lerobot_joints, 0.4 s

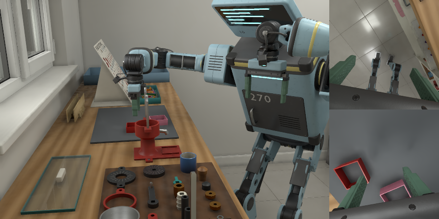R joints -43 103 80 104 95 -94 81, 463 -454 921, 0 0 -100, -81 -59 0, 74. L joints 145 30 -85 109 115 -98 82, 421 99 1051, 0 0 -100, 0 -100 0, 110. Torso joints 347. Base. Camera 1476 542 1328, -74 -61 -28, -63 77 -2
{"right_j1.pos": -42.7, "right_j2.pos": 103.5, "right_j3.pos": 80.0, "right_j4.pos": 104.0, "right_j5.pos": 95.1, "right_j6.pos": -94.4, "right_j7.pos": 81.1, "right_grip.pos": 67, "left_j1.pos": 144.9, "left_j2.pos": 30.3, "left_j3.pos": -85.3, "left_j4.pos": 109.3, "left_j5.pos": 115.0, "left_j6.pos": -98.4, "left_j7.pos": 81.9, "left_grip.pos": 100, "t1.pos": 346.8, "forward.pos": 0.0, "left.pos": 0.0, "turn_left.pos": 0.0}

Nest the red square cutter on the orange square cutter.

{"right_j1.pos": -46.3, "right_j2.pos": 116.0, "right_j3.pos": 81.1, "right_j4.pos": 93.1, "right_j5.pos": 95.5, "right_j6.pos": -92.1, "right_j7.pos": 76.6, "right_grip.pos": 67, "left_j1.pos": 144.8, "left_j2.pos": 30.3, "left_j3.pos": -85.4, "left_j4.pos": 109.4, "left_j5.pos": 115.0, "left_j6.pos": -98.3, "left_j7.pos": 82.0, "left_grip.pos": 100, "t1.pos": 347.5, "forward.pos": 0.1, "left.pos": -0.1, "turn_left.pos": 0.0}
